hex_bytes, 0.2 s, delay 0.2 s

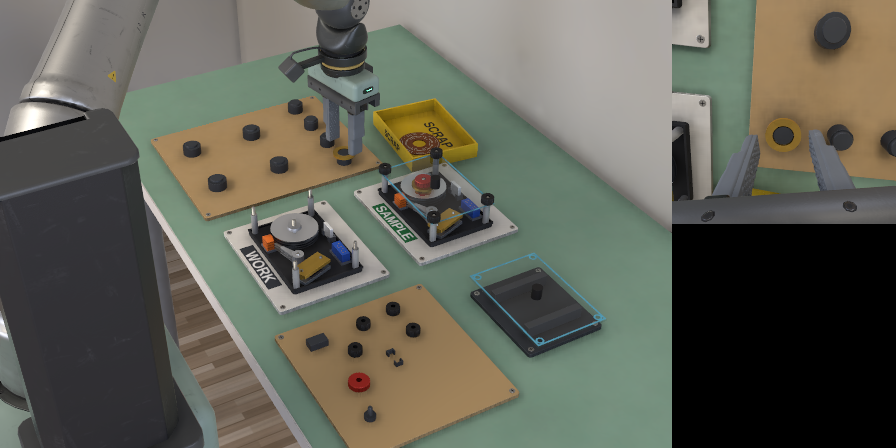R -1 810 1290, 0 100 -1, -63 1 78, 43. Base. Camera 1657, -1 60 80, 100 2 0

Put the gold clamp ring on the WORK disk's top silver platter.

7FF80184E8008008009C2800800800
